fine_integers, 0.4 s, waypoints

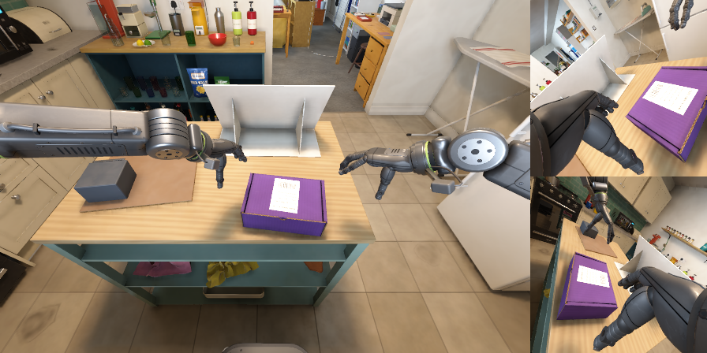R 456 -222 1046, 4 25 -97, 64 74 21, 81, tips 13 -11 103, 18 85 105, 3 90 106, -11 90 102, -23 88 86. L 504 83 1035, 1 -13 -99, -86 50 -7, 81, tips 13 11 103, 18 -89 104, 3 -89 105, -11 -90 102, -23 -88 86. Base. Head 0 47. Camera 133 -1 1413, 68 0 -73, 0 -100 0
45648,-22173,104635,-10444,-28823,-3833,8060,1275,-1105,10302,1757,8549,10539,347,8952,10567,-1069,8986,10186,-2346,8794,8569,50428,8311,103507,15281,-26687,1800,8060,1266,1076,10316,1757,-8931,10414,293,-8944,10534,-1053,-8967,10185,-2335,-8799,8564,0,0,0,8,8191

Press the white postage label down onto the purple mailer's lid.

45598,-22161,104837,-10428,-28814,-3761,8060,1299,-1033,10352,1771,8891,10386,351,8971,10564,-1064,9008,10180,-2333,8747,8551,48826,15507,105043,14374,-27150,2837,8060,1309,1045,10285,1752,-8970,10402,290,-8938,10539,-1051,-8986,10180,-2329,-8836,8559,-20,-60,-1,4,8190
